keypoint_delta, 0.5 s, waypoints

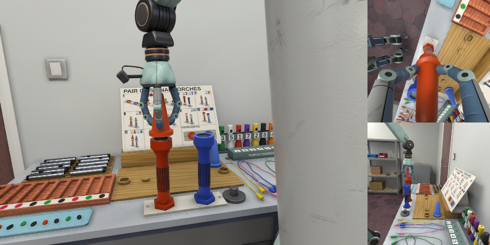R -64 105 561, 0 100 0, -3 0 100, 36, tips 0 -27 146, 21 12 146, -22 13 146. Base. Camera 351, -1 19 98, 100 3 0

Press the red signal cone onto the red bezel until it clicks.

R499512501500500513500500483t500514495i482489491m516490492 B500500500
